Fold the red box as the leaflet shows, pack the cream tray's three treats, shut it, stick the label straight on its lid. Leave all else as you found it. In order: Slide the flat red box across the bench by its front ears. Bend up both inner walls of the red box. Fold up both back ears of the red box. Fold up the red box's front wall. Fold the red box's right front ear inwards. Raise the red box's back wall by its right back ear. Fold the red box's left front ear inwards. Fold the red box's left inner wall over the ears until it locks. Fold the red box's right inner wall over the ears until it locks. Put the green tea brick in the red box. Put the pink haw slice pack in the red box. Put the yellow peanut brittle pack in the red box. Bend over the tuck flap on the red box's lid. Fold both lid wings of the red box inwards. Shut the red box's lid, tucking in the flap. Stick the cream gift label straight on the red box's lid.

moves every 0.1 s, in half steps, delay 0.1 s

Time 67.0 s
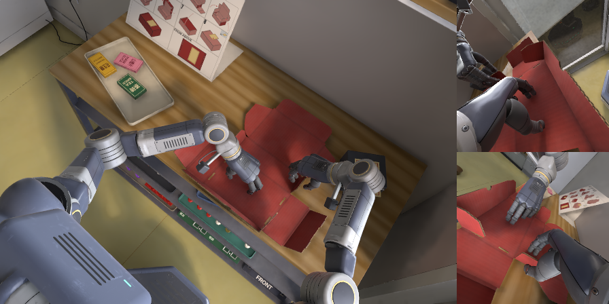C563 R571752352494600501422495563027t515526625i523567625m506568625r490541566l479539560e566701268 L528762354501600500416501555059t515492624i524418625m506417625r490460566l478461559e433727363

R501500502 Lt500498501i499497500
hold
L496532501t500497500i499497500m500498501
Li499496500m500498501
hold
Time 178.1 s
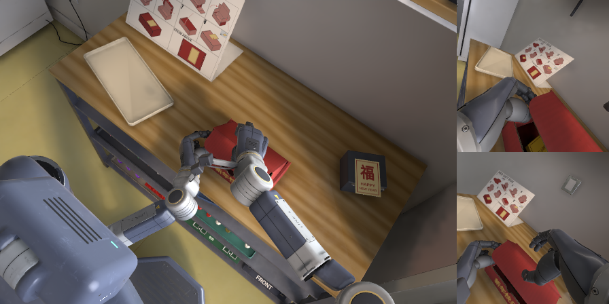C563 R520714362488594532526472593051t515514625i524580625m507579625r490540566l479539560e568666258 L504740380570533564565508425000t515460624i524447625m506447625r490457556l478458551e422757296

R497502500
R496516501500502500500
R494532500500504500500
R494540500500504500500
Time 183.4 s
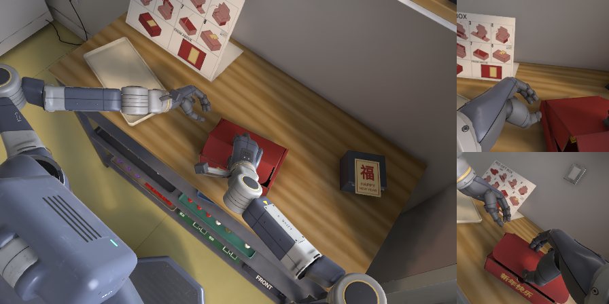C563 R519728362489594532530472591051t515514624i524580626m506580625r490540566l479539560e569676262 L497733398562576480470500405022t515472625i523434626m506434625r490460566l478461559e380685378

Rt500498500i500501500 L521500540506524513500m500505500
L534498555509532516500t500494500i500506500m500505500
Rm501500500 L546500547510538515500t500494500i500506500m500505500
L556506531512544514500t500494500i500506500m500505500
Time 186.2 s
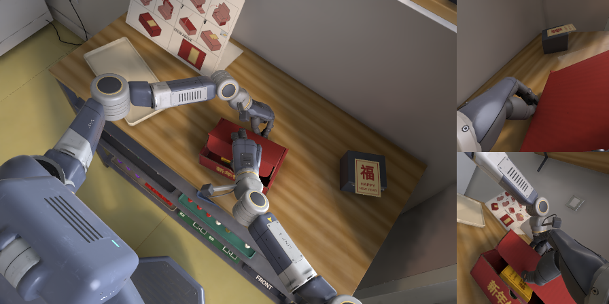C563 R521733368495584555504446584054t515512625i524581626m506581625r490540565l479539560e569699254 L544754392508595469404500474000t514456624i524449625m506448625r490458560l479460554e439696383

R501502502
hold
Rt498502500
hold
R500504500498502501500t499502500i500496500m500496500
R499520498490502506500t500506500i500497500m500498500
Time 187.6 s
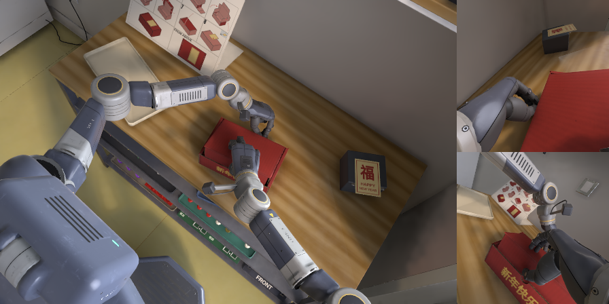C563 R519741366488590541508459591045t516517624i524575625m506577624r490541562l478539556e569694257 L544754392508595468404500473000t514456623i524449625m506448625r490458560l479460554e439696383

R504508489487502506500t500501500m500499500l501500500e503452510
R501512480475500511500t500499500i500501500m500501500r500500501l500499501e503418519
R500514482468500515500t500497500i500502500e493398532 Lt501498499
R497516487467500517500e484394540
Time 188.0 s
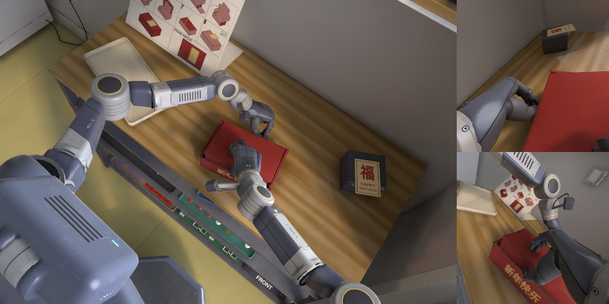C563 R520743362483594530509471595045t516517624i524576625m506579624r490541562l479539556e570686258 L544754392508595468404500474000t515456623i524449625m506447625r490458560l479460554e439696383

R499516493471502515500 Lt501497499
R500514494474502512500
R499510496484500509500e482456526 Lm500502500
hold
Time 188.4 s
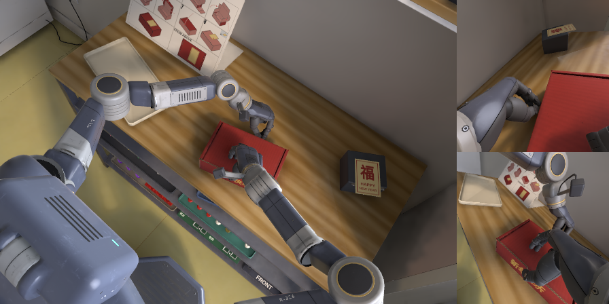C563 R520746361473596511512492599049t516515624i524577625m506579624r490541562l478539557e566666266 L543754392508595469404500474000t515457623i524449625m506448625r490458560l479460554e439696383

hold
Rm499498500
R500494494t499505500i500496500m500496501r500499504l501500503 L496494501t501497499l500500501
R514462483t499512500i500489500m500489501 L482466513500494500500t501505501i501495501m500494501r500501501
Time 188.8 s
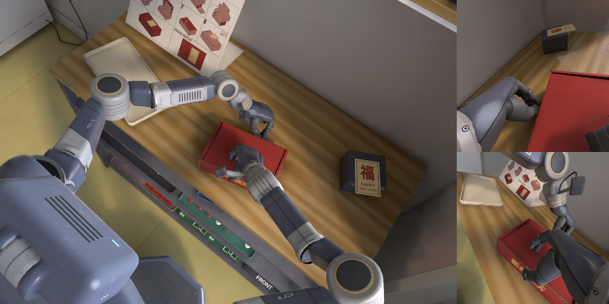C563 R520746360472596510511493599048t516515624i524577625m506579624r490541562l478539557e565664267 L544754392508595469404500474000t515457623i524449625m506448625r490458560l479460554e439696383

R532430467502502499500m500489501e515488432 L467438526500492500500t500519502i502483502m500483501r500500502l500501503
R560440456513504494500t500503500i500495500m500495500e527524400 L450428525502498499500t501525501i501473501m500478501r500500502l500501504
R584470454526504488500t500502500i500498500m500496500e529552386 L439436515504508499500t500525500i501477500m500478500r500500502
R598494458532506485500i500499500 L425462504510522502500i498485498m500486499r500500502
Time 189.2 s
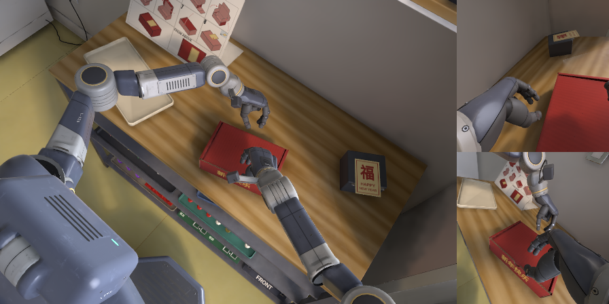C563 R530735354476596517513486598029t515524624i524567625m506569625r491540566l479539560e568663254 L535742397510595470404501471030t516476625i526430627m506430626r490459563l478461558e431690386

R601504461531506487500t501509498i499495499m500495498r499500498l500500498 L413488493514534504500r500500502l501500501e434494506
R599508462531506487500t500501500i500499500m500499500r499500500l500500499 L405500487515540505500t500502499r500500502e437500504
R599508462532506485500t501508499i499496499m500496499r500500498l500500499 L403500486515540505500e436504499
R599510462532506485500t500498501i500502500m500502501r500500501l500500501 L405500484515538503500r500501501e434502496
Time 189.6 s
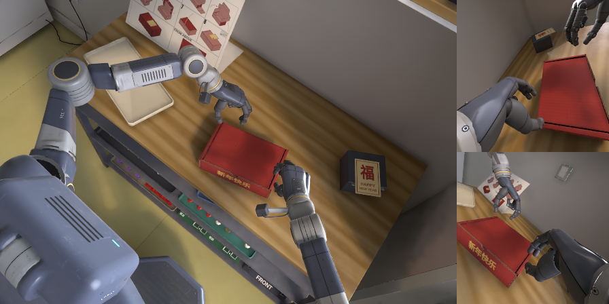C563 R553736346487590541515461591021t515529623i523565625m506565625r490540565l479539559e569673231 L516739396500598479400500496051t515486624i524420625m506420625r490459565l479461559e417688387

R602508462532508485500t500498501 L405502484515540503500r500501501
R601508464531508487500i501503501 L406502486515540505500
R599508462531506487500 L412500486514536504500t500500501
R599508462532506485500 L444500490507522502500
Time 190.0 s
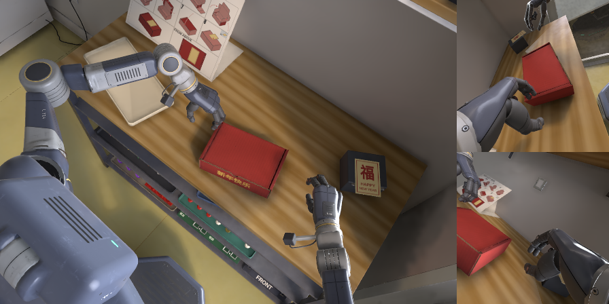C563 R576737339499579561514439578024t515527624i524566625m506567625r490540566l478539560e567675221 L495740394494599492403496525051t515486624i524420625m506420625r490460566l479461559e401689386

R601510464532506485500e502548496 L480500496501508502500
R602512468531506487500e504552507 Le507500502
R598514473529506488500e506558519
R585518485519504492500e508548530
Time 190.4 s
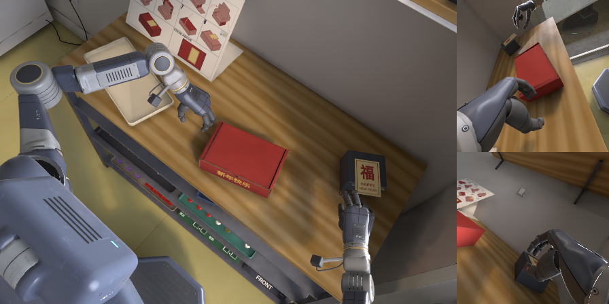C563 R599739332510562578510421561025t515527624i524567626m506567625r490540566l478539560e567684219 L491740393493600495405495531051t515486625i524420625m506420625r490460566l479461559e396689385

R570518498e511530543 Le503492500
R563518506e509530547
R557520509e506536547
R536514506
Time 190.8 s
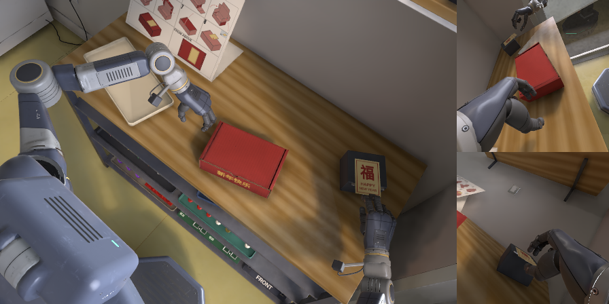C563 R615744332512557581508418556025t515527624i524567626m506567625r490540566l478539560e569692227 L491740393493600495405495531051t515486625i524420625m506420625r490460566l479461559e397688385

hold
hold
hold
hold
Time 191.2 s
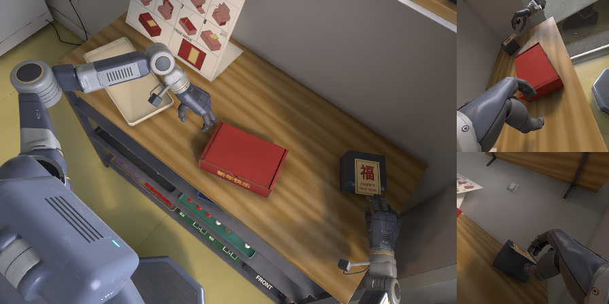C563 R618745333512557581508418556025t515527624i524567626m506567625r490540566l478539560e569695230 L491740393493600494405495531051t515486625i524420625m506420625r490460566l479461559e397688385

hold
R500500500 L498500501
R501500502
L497498500
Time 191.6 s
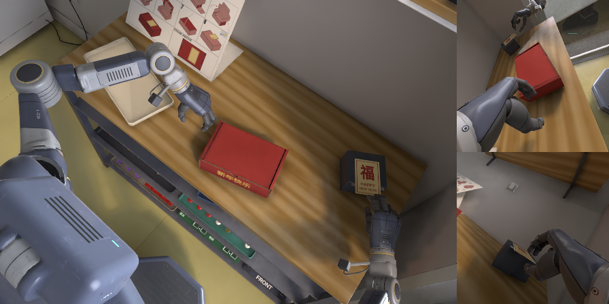C563 R618745333512557581508418556025t515527624i524567626m506567625r490540566l478539560e569695230 L491740393493600494405495531051t515486625i524420625m506420625r490460566l479461559e397688385

hold
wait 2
Lt504498500i500497500m500499500
Lt530482498i501484499m500488502r500501505l500500501
Lt550459486i502462492m500462499r498491535l500500514
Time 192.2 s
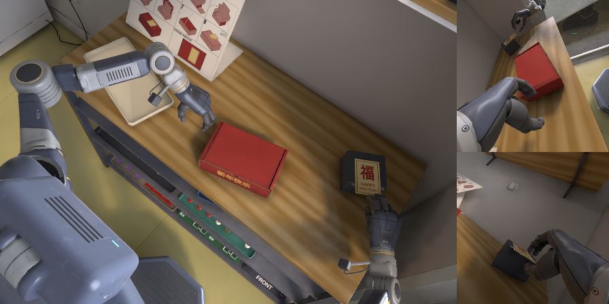C563 R619745333512557581508418557025t515527624i524567626m506567625r490540566l478539560e569696231 L491740394493600494405495531051t518485625i524418625m506419625r490460566l479461559e397688385

Lt549439468i502447478m499442487r494449554l492479540
Lt520431455i501458477m498444478r492404532l482438538
Lt490444460m498464478r494404497l481423515
Lt484469477i500491492m499485488l485439490
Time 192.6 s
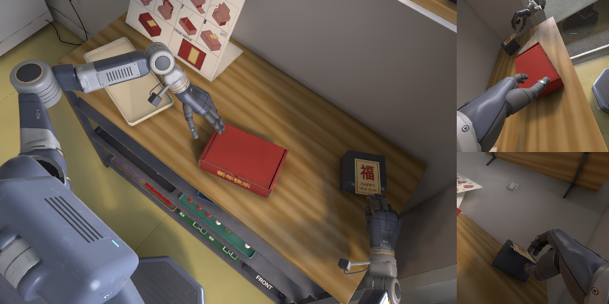C563 R619745333512557581508418557025t515527624i524567626m506567625r490540566l478539560e569696231 L491740394493600494405495531041t573417588i526365605m505357612r483392621l467425605e397688385

Lt489489493i501494494m500494494l496470483
Lt495497498r500495494l500490491
Re497512497 Lt497498500l501495495
Re491530487 Lt497499501r500499499
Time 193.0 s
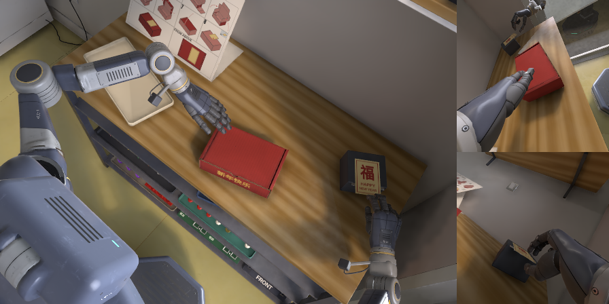C563 R619745333512557581508418557025t515527624i524567626m506567625r490540566l478539560e569696231 L491740394493600494405495531029t557397575i527357598m504347603r482356598l460379587e397688385

Re487542482 Lt499499500
Re486546483
Re484546487 Lt501500499
Re482546492 Lt500500499
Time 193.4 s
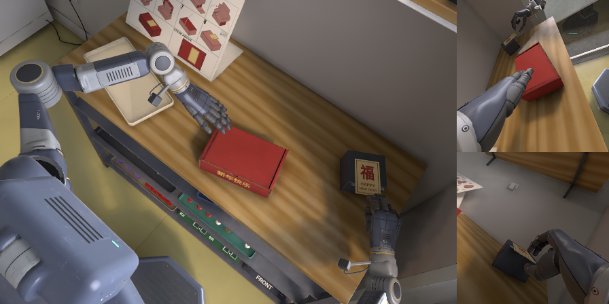C563 R619745333512557581508418557025t515527624i524567626m506567625r490540566l478539560e566703227 L491740393493600494405495531029t556396574i527357597m504347602r482355597l460377585e397688385

Re482542494 Lt501500500
Re480546498 Lt499500500
Re479548503 Lt500500501
Re481542506
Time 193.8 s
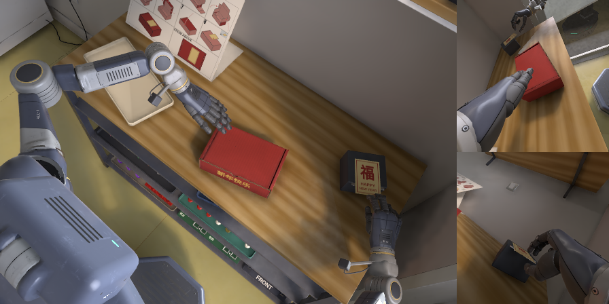C563 R619745333512557581508418556025t515527624i524567626m506567625r490540566l478539560e562713225 L491740394493600494405495531029t556396574i527357597m504347602r482355598l460377585e397688385

Re481540508
Re479540513
Re479540515
Re479538518
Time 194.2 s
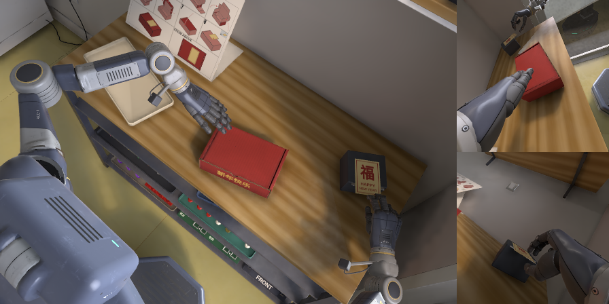C563 R619745333512557581508418556025t515527624i524567626m506567625r490540566l478539560e558722226 L491740394493600494405495531029t556396575i527357597m504347602r482355598l460377585e397688385

Re479536521
Re478534524
Re483528523
hold
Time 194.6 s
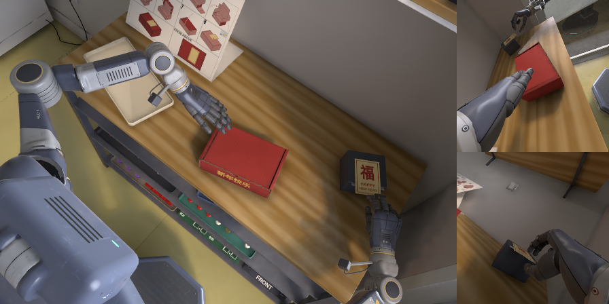C563 R619745333512557581508418557025t515527624i524567626m506567625r490540566l478539560e553731230 L491740394493600494405495531029t556396575i527357597m504347602r482355598l460377585e397688385

hold
hold
R499498517t500504500i500496500m500496500
R500500537t500508498i499496499m500497499r500500499
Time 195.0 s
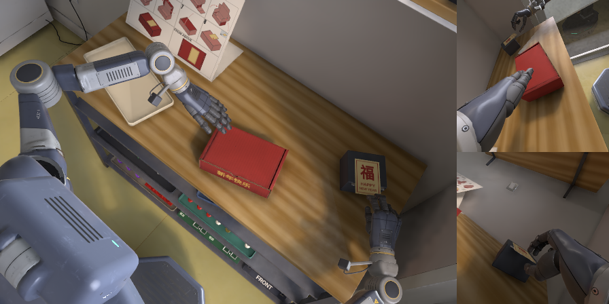C563 R619745333512557581508418557024t515527625i524567626m506567625r490540566l478539560e552732231 L491740394493600494405495531029t556396575i527357597m504347602r482355598l460377585e397688385

R502502543t500503500i500496500m500497500r500501500
R503502537t500507498i499496499m500497499r500500499
R503500521t501513496i499493498m500494498r500500497l501500497
R500498506t500501500i500499500m500499500r500500501l501500500
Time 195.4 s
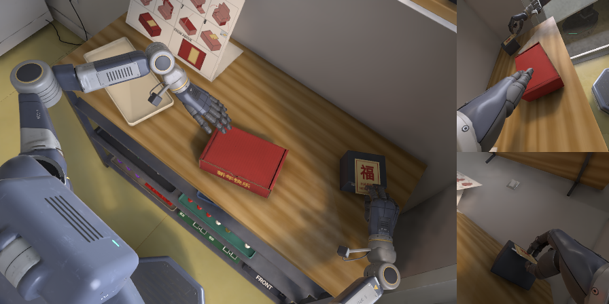C563 R619746342512557581508418557013t515534623i523561625m506562625r490540566l478539559e554731238 L491740394493600494405495531029t556396575i527357597m504347602r482355598l460377585e397688385

Rt500494502i501503501m500501501r500500501l500500501
hold
hold
hold
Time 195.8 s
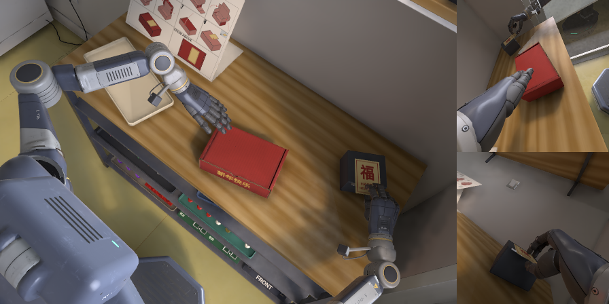C563 R619746342512557581508418557015t515532624i524562625m506562625r490540566l478539560e554731239 L491740393493600494405495531029t556396575i527357597m504347602r482355598l460377585e397688385

Rt500506500i500495500m500496500
Rt500506500
Rt500506500i500494500m500495500
Rt500505500i500494500m500495500
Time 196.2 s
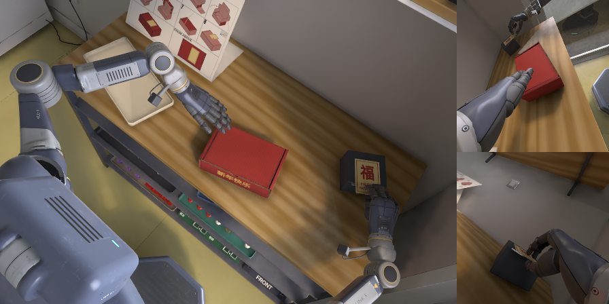C563 R619746342512557581508418557008t515536625i524558626m506559625r490540566l478539560e554731239 L491740394493600494405495531029t556396575i527357597m504347602r482355598l460377585e397688385

Rt500505500i500495500m500495500
Rt500505500i500494500m500495500
Rt500502500i499499500m500495500
Rt501514495i498493497m500495497r500500499l501500499
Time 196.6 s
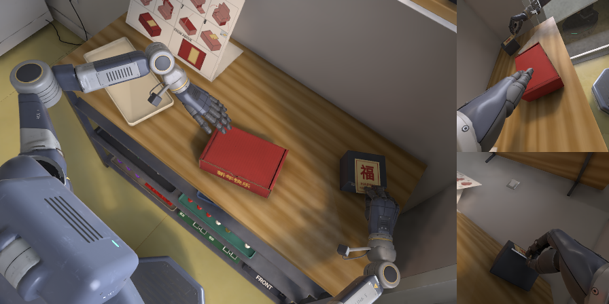C563 R619746342512557581508418557000t515539625i525554626m506554626r490540566l478539560e554731238 L491740394493600494405495531029t556396575i527357597m504347602r482355598l460377585e397688385

Rt503527487i496487493m499490493r500500497l501500497
Rt505535481i496482491m498485490
Rm498484490r500500497
R498494494t504530483i497481491r500500497l501500497
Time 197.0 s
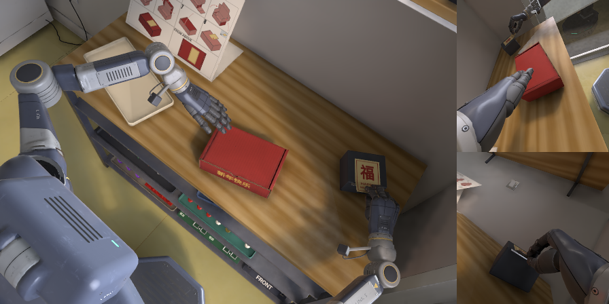C563 R619745343512557581508418556000t515543623i519554625m508555625r490540563l479539557e554731239 L490740394493600494405495531029t556396575i527357597m504347602r482355598l460377585e397688385

R498480486
R498464476t506529484r500500497
R495454473i496483492m497483491r500500497l500500498
R488446474
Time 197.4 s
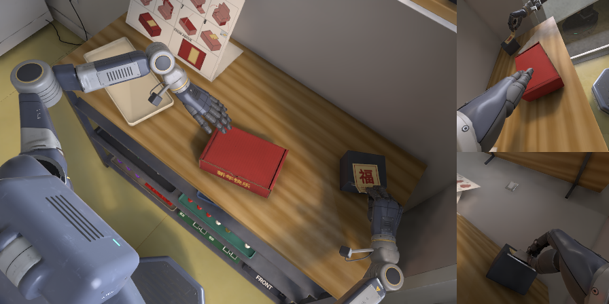C563 R619740340512557581508418557000t516544623i525552625m508554625r490540560l479539555e554730235 L491740394493600494405495531029t556396575i527357597m504347602r482355598l460377585e397688385

R482434470t504528485m497483490r500501497l500500498
R475428471t506528485i501481491l500501498
R464428476
R443444491502502499500
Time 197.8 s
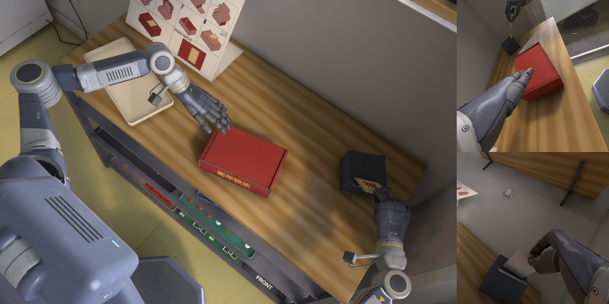C563 R615726334512557581508418557000t514544623i519554625m506553624r490541557l479540552e555727225 L491740394493600494405495531029t556396575i527357597m504347602r482355598l460377585e397688385

R420468514504506499500m499485491r499502499l500501499
R404488532504508499500
R402498539504508499500
R402502542504508499500
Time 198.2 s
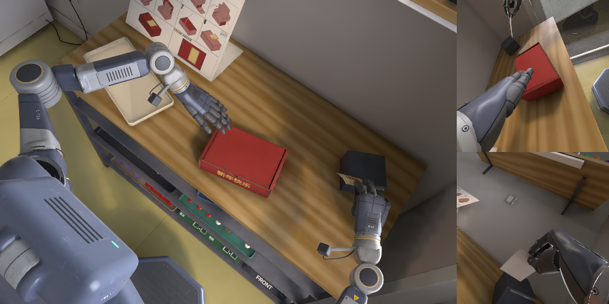C563 R598720338517555582510417555000t514544623i521554625m504553624r490542556l478541551e550728217 L491740393493600494405495531029t556396575i527357597m504347602r482355598l460377585e397688385

R402504542504508499500
R403502541504510499500
R403502541504510499500
R403504541504508499500t504528485r500501500l500501500e532474528
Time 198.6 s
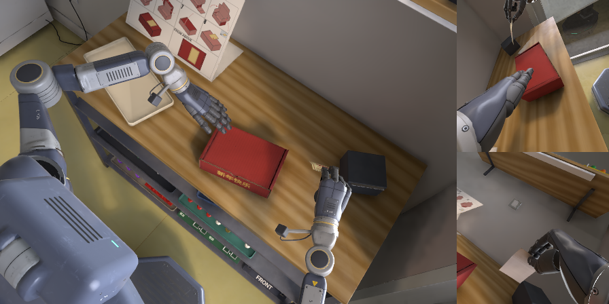C563 R577721347523553582513415551000t514544623i521554625m504553624r490542556l478541551e550728215 L491740394493600494405495531029t556396575i527357597m504347602r482355598l460377585e397688385

R403504541504508499500e532482544
R403504541503510497500
R406504541503510497500
R406504541504510499500e495532580
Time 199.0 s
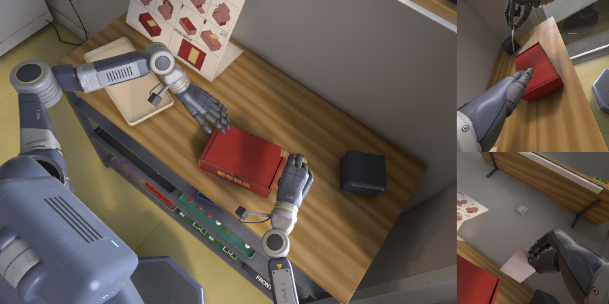C563 R556722357529550582516414548000t514544623i521554625m504553624r490543556l478542551e556724224 L491740394493600494405495531029t556396575i527357597m504347602r482355598l460377585e397688385

R403504541504510499500e486538588
R403502541504510499500e474542593
R406502541504508499500t504527486e463544595
R427502531503506497500e468532573
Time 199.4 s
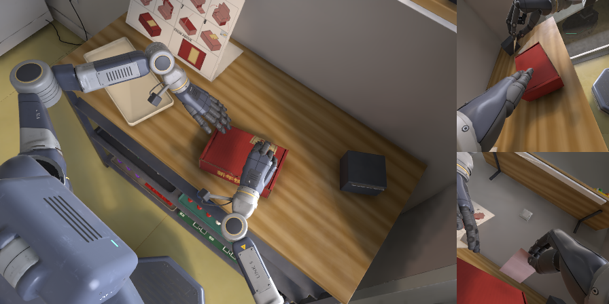C563 R535723366535548581519412544000t514544623i521554625m504553624r490543556l478542551e553732243 L490740394493600494405495531029t556396575i527357597m504347602r482355598l460377585e397688385

R464502513502504499500e483514536
hold
hold
hold
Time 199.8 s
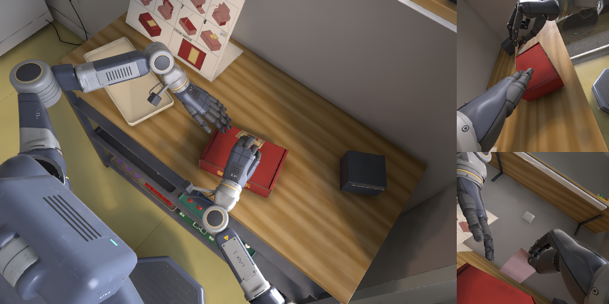C563 R528723369537547580519412543000t514544623i521554625m504553624r490543556l478542551e549737252 L490740394493600494405495531029t556396575i527357597m504347602r482355598l460377585e397688385

hold
R499506498500498500500
R498512501500496500500
R498514501500496500500
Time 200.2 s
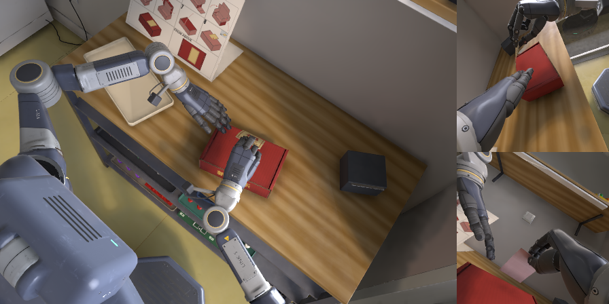C563 R528725369536547581518412543000t514544623i521554625m504553624r490543556l478542551e549737252 L490740394493600494405495531029t556396575i527357597m504347602r482355598l460377585e397688385

R497514500t503526487i498481491 L502498496
R499514498500498500500 L509502492
R499514498 L515504487
R498516494t502527486i496485493 L521506485
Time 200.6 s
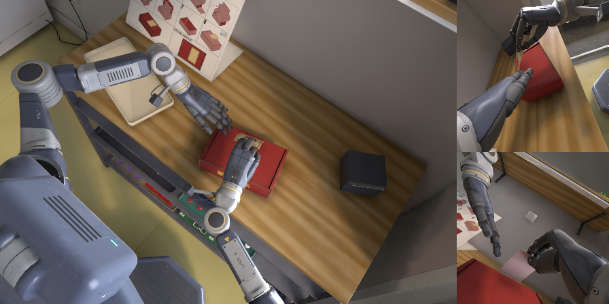C563 R527728370535547581517412543000t514543623i524552625m504553625r490543556l478542551e548737251 L492740393493600494405495531029t556396575i527357597m504347602r482355598l460377585e397688385

R497520490i496487494 L521506485
R493524482 L521506485
R489526475 L521504485
R489532475e496506480 L521504485
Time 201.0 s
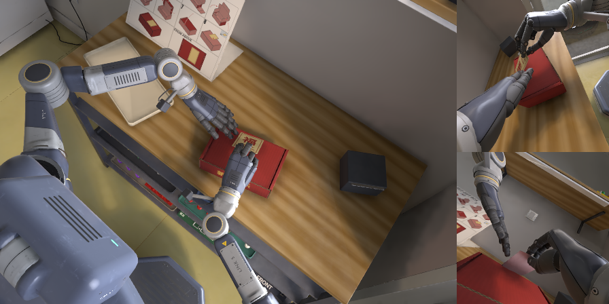C563 R526733367535547581517412543000t514543623i525552625m504553625r490543556l478542551e547739248 L496742390493600494405495531029t556396575i527357597m504347602r482355598l460377585e401689386

R492536478 L520504486
R493538482 L520506486e515496503
R494536487 L520506486
R496522493 L511502491
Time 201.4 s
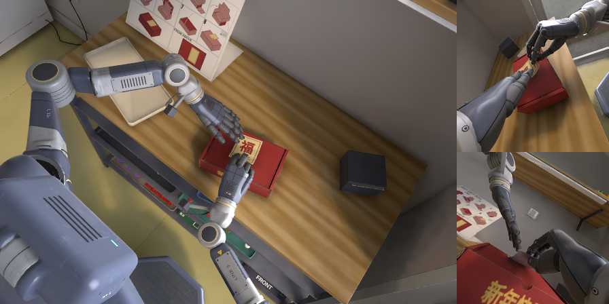C563 R524741363535547581517412543000t514543623i525552625m504553625r490543556l478542551e545740244 L501743387493600494405495531029t556396575i527357597m504347602r482355598l460377585e405689386

L503500495
Rt503528486i495486493m501484490 L500498497502500499500
L499498498
R499496498 L496498501
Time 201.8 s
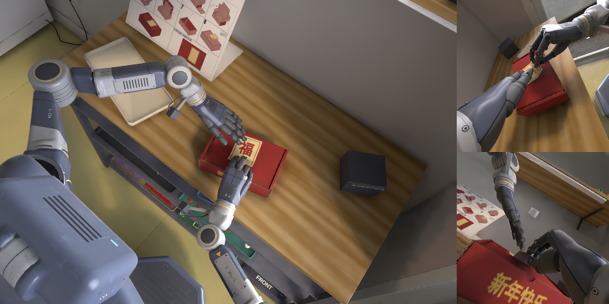C563 R524743363535547581518412543000t514543623i524552625m505553625r490543556l478542551e545740243 L502743386493600495405495531029t556396575i527357597m504347602r482355598l460377585e406689387

R501486502i496484492 L478492511
R504474507 L457484524
R505466512 L445480528e459492493
R506466513t505527486i498483491 L448482526
